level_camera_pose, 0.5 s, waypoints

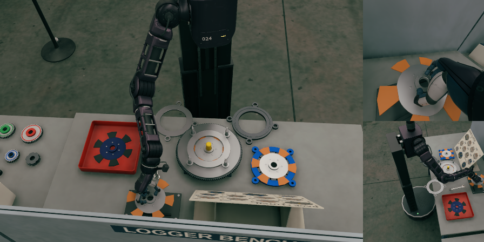R -209 1240 523, 28 90 -34, -78 0 -62, 23, tips 13 16 92, 13 65 92, 5 38 53, -9 36 47, -19 36 43. Base. Camera 2170, -6 81 58, 100 7 0
R448810381528590466422500438023t500500500i500500500m500500500r500500500l500500500 B500500500

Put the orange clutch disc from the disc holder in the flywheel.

R456796389527590466422500438008t503527487i505473485
